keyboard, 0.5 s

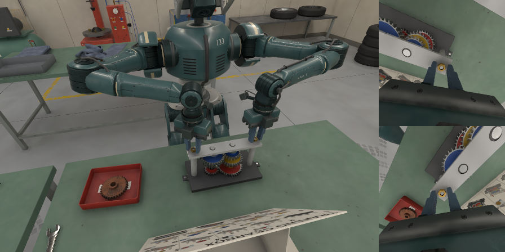R -4 480 479, 0 100 0, 90 0 -44, 26. L 223 481 525, -2 100 0, 94 1 35, 26. Base. Camera 1443, -2 62 78, 100 3 0

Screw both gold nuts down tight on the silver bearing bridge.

R> d1 i1 q57 L> q56
